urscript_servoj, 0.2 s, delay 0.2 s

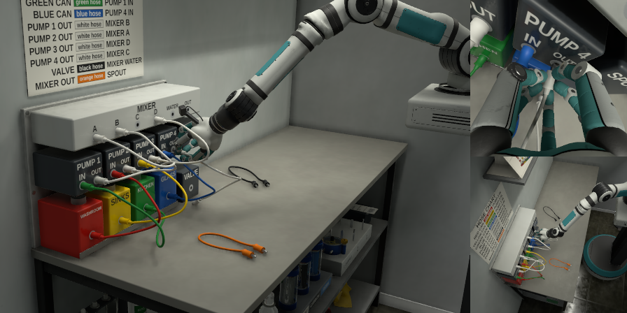R joints -39 63 75 93 -31 48, 745 391 187, 76 -5 -65, -29 -92 -27, 18, tips 0 -17 144, 20 -6 145, 9 13 144, -11 15 145, -17 -5 145. Torso joints 878. Base. Camera -110 1666 641, 45 -84 -29, -88 -48 3
servoj([-0.6829, 1.0928, 1.3032, 1.6247, -0.5433, 0.8385])
rq_move(226)
set_thumb([0.000, -0.017, 0.144])
set_index([0.020, -0.006, 0.145])
set_middle([0.009, 0.013, 0.144])
set_ring([-0.011, 0.015, 0.145])
set_little([-0.017, -0.005, 0.145])
set_torso([0.878])
set_base([0.000, 0.000, 0.0000])

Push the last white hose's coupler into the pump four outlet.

servoj([-0.6941, 1.1219, 1.3102, 1.4132, -0.6160, 1.0536])
rq_move(230)
set_thumb([0.000, -0.016, 0.144])
set_index([0.016, -0.005, 0.144])
set_middle([0.009, 0.012, 0.143])
set_ring([-0.009, 0.013, 0.143])
set_little([-0.014, -0.004, 0.144])
set_base([0.000, 0.000, -0.0001])
